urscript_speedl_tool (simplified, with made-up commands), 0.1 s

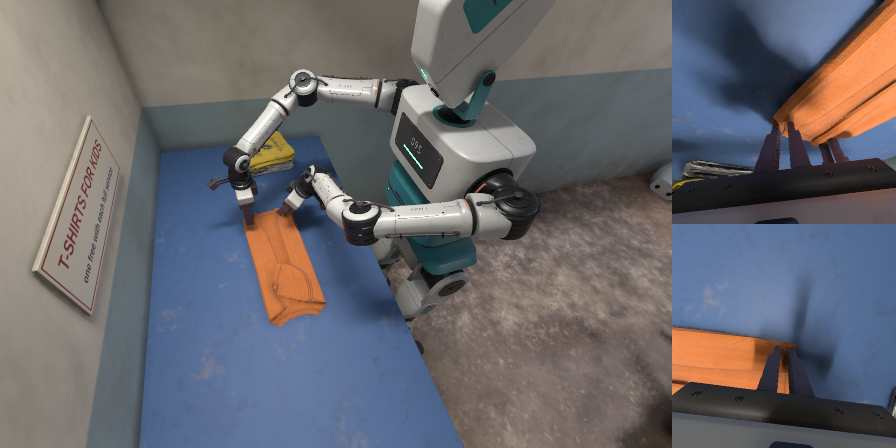R -245 841 727, 0 100 -1, -36 1 93, 14. L -133 838 777, -49 84 22, -41 1 -91, 14. Base. Camera 858, 6 76 65, 100 -8 0

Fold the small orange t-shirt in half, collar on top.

right: speedl(in_tool([-0.003, -0.007, 0.001, 0.03, 0.00, 0.01]), a=5)
right: rq_move(242)
left: speedl(in_tool([-0.002, 0.014, 0.000, -0.01, 0.02, -0.08]), a=5)
left: rq_move(241)
set_base([0.000, 0.000, 0.00])
